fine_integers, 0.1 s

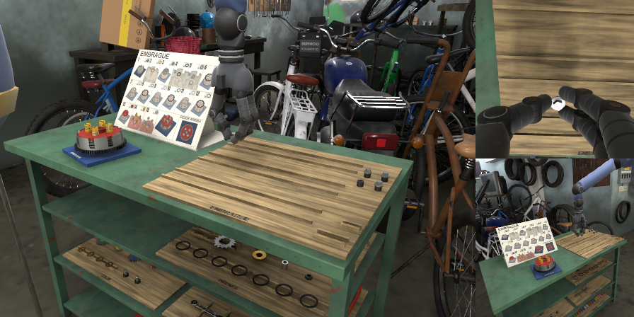R 698 -269 111, 1 -1 -100, -35 -94 1, 9, tips 0 -15 176, 15 15 178, -15 16 178. Base. Camera -170 -511 403, 90 24 -37, 25 -97 0
69796,-26917,11144,30843,-5542,225,852,0,-1544,17647,1517,1496,17806,-1517,1619,17811,0,0,0

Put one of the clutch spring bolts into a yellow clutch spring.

69925,-20379,11492,31324,-1606,221,0,0,-866,17418,1517,954,17631,-1517,1020,17622,0,3,2
